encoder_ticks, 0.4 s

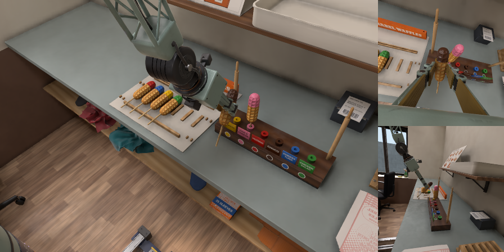R joints 17 36 125 -24 -18 2, 810 -199 973, 58 -5 -82, 6 -99 11, 37. Torso joints 154. Camera 252 -576 1622, 48 47 -74, 65 -76 -7
2244,2460,3472,1777,1848,2074,37,154

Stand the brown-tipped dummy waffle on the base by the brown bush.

2352,2500,3499,1682,1579,2084,33,154
